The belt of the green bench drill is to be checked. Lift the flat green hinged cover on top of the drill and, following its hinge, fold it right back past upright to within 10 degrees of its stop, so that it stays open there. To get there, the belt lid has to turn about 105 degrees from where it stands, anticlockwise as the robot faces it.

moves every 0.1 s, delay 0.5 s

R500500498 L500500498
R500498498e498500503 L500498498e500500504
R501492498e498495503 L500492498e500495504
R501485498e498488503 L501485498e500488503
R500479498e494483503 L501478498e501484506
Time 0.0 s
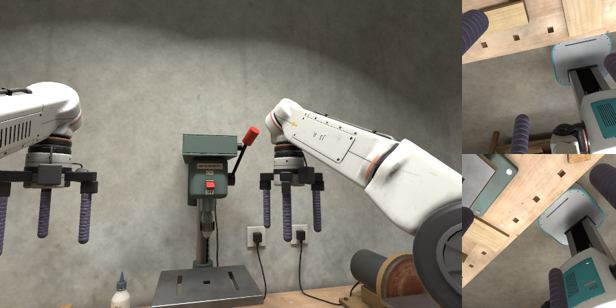C494 R533532378500600500598500519116e559520297 L415532354500600500598500519116e425519270

R500474498e488480501 L500473498e504484508
R500473498e488479501 L500474499e505482507
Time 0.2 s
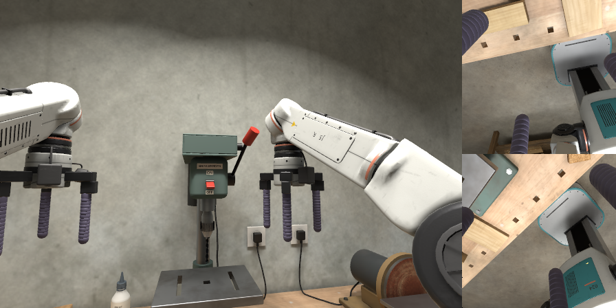C494 R533532378500600500598500519116e558520297 L415532354500600500598500519116e425519270

R500475498e494480502 L500476499e502481505
R500477499e498481503 L500477498e500481503
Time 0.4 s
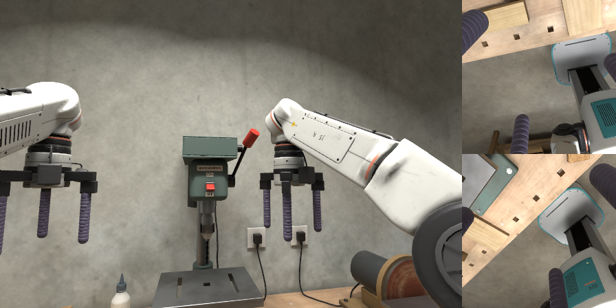C494 R533532377500600500598500519116e558521297 L415531354500600500598500519116e425520270

R500478499e499481504 L501478498e500481503
R500479498e501481504 L501479498e498481503
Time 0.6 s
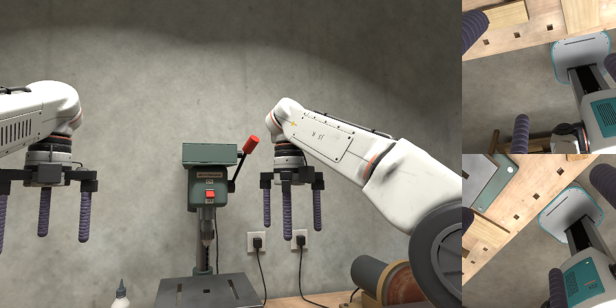C494 R533531378500600500598500519116e558521297 L415531354500600500598500519116e425520271

R501478498e500481503 L500478498e499481504
R501478498e500481504 L500478498e499481504
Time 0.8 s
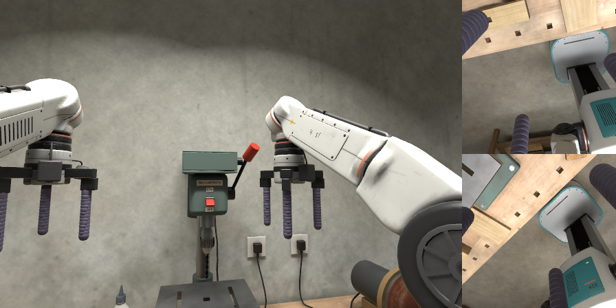C494 R533530377500600500598500519116e555521297 L415530354500600501598500519116e427521272

R500481498e507482506 L501482498e496480501
R500488498e511487506 L500489498e495484499
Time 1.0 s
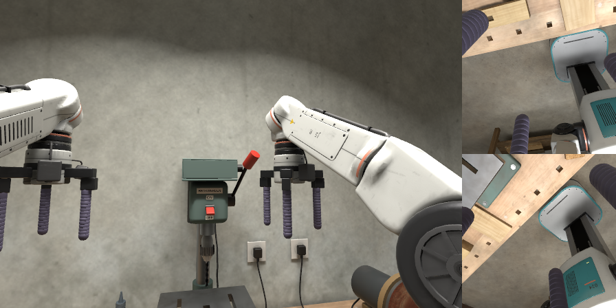C494 R533530378500600501598500519116e555520297 L415530354500600501598500519116e427520272

Re505496504 L500495498
hold
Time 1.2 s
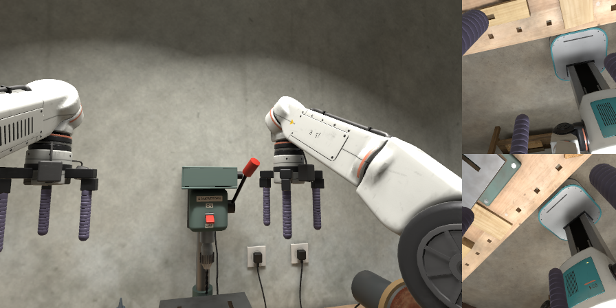C494 R533531377500600500598500519116e555521297 L415530354500600500598500519116e426521271

hold
L500500498
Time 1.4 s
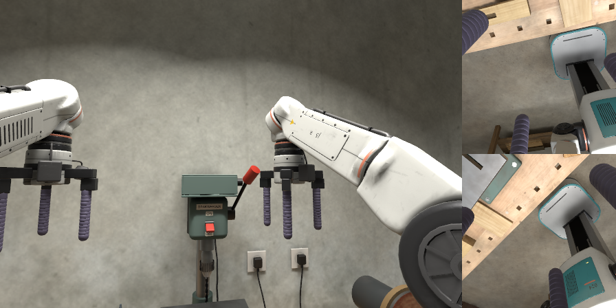C494 R533531377500600500598500519116e556521297 L415530354500600500598500519116e426521271

hold
R503498500501498499488
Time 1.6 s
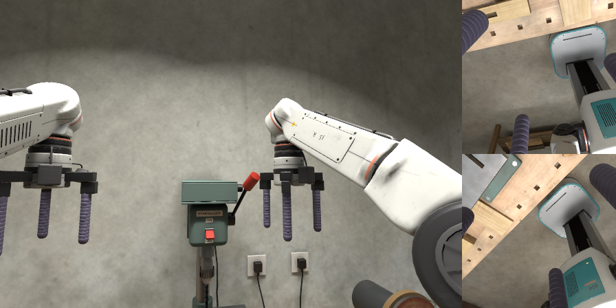C494 R533532378500600500598500519116e558520297 L415532354500600500598500519116e425519270

R510496508506491494500
R516494517510484488477
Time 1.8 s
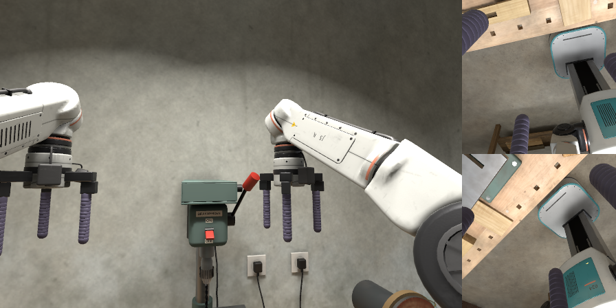C494 R533532378500600500598500519116e559520297 L415532354500600500598500519116e425519270

R521490524513478483500
R523487530515475480488
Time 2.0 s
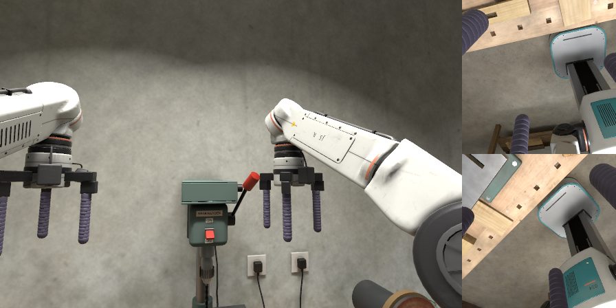C494 R533532378500600500598500519116e559520297 L415532354500600500598500519116e425519270

R524483536515473479500
R523481540515471477489
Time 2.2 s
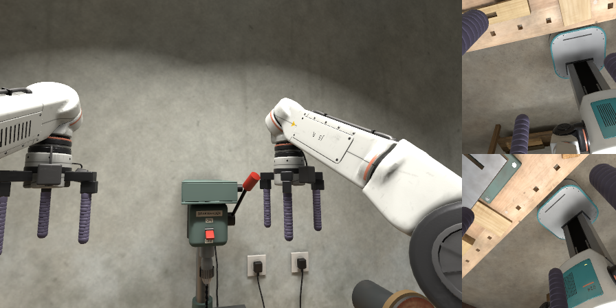C494 R534531379502600502597497522109e558520298 L415532354500600500598500519116e425519270

R518480543515471476500
R513479545515471476489
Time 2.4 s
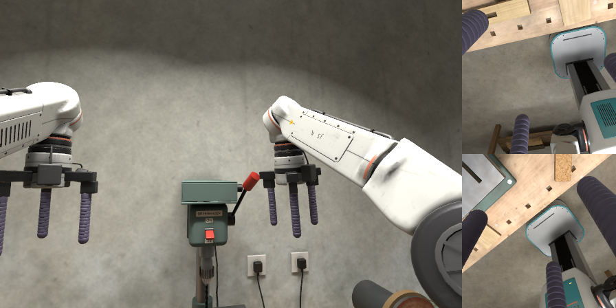C494 R538530383512599511592485535093e558520297 L415532354500600500598500519116e425519270

R508479546515471476500
R504479547515471476488
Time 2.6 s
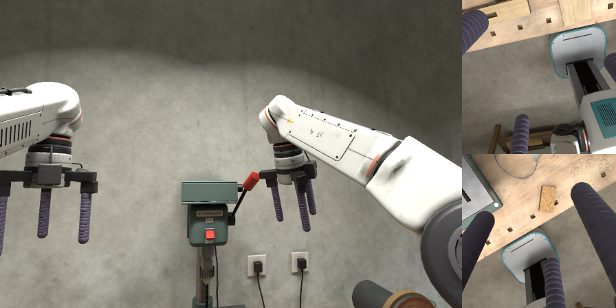C494 R543527391523594526580467550080e559519297 L415532354500600500598500519116e425519270

R499479545515472476500
R494480543515472477492
